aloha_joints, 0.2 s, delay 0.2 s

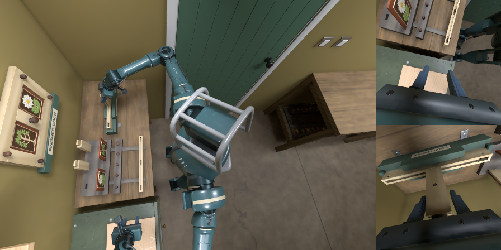R joints 89 79 -91 105 -107 60 -149, 516 -413 189, 52 0 -85, 0 100 0, 57. L joints 105 77 -101 119 -70 78 -50, 371 269 213, -1 -35 -94, -100 1 1, 44. Torso joints 446. Base. Camera 208 142 1132, -17 -32 -93, -98 14 13
[1.829, 1.348, -1.765, 2.083, -1.215, 1.367, -0.873, 0.40, 1.545, 1.376, -1.588, 1.841, -1.860, 1.044, -2.602, 0.51, 0.446, 0.000, 0.000, 0.000]

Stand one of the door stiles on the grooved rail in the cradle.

[1.828, 1.347, -1.765, 2.083, -1.216, 1.365, -0.873, 0.40, 1.547, 1.373, -1.587, 1.836, -1.856, 1.051, -2.603, 0.51, 0.447, 0.000, 0.000, 0.000]
